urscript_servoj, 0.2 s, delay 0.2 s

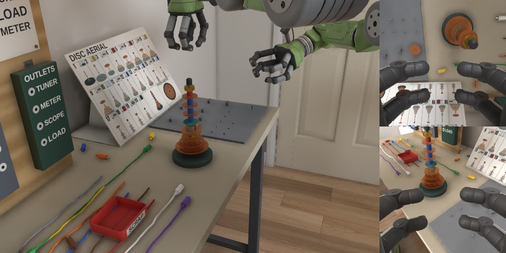R joints 39 -3 56 28 114 -129 32, 516 -258 189, 35 87 -34, 93 -37 0, 37, tips 18 -27 131, 18 26 130, -18 26 130, -18 -26 130. L joints -27 44 33 33 55 -141 6, 606 -68 288, 0 0 -100, -25 97 0, 29, tips 18 22 130, 18 -22 130, -18 -22 130, -18 22 130. Torso joints 809. Base. Camera -28 605 520, 62 -65 -44, -74 -67 -4
servoj([0.6798, -0.0441, 0.9786, 0.4870, 1.9816, -2.2486, 0.5565]) # right
rq_move(180) # right
set_thumb([0.018, -0.027, 0.131]) # right
set_index([0.018, 0.026, 0.130]) # right
set_middle([-0.018, 0.026, 0.130]) # right
set_ring([-0.018, -0.026, 0.130]) # right
servoj([-0.4687, 0.7699, 0.5685, 0.5761, 0.9599, -2.4674, 0.1114]) # left
rq_move(197) # left
set_thumb([0.018, 0.022, 0.130]) # left
set_index([0.018, -0.022, 0.130]) # left
set_middle([-0.018, -0.022, 0.130]) # left
set_ring([-0.018, 0.022, 0.130]) # left
set_torso([0.809])
set_base([0.000, 0.000, 0.0000])

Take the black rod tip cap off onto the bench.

servoj([0.6811, -0.0378, 0.9739, 0.4828, 1.9822, -2.2501, 0.5554]) # right
rq_move(179) # right
set_index([0.018, 0.027, 0.131]) # right
set_middle([-0.018, 0.027, 0.131]) # right
set_ring([-0.018, -0.027, 0.131]) # right
servoj([-0.4702, 0.7758, 0.5619, 0.5741, 0.9563, -2.4635, 0.1098]) # left
set_thumb([0.018, 0.023, 0.130]) # left
set_index([0.018, -0.023, 0.130]) # left
set_middle([-0.018, -0.023, 0.130]) # left
set_ring([-0.018, 0.023, 0.130]) # left
set_base([-0.009, 0.080, -0.0843])
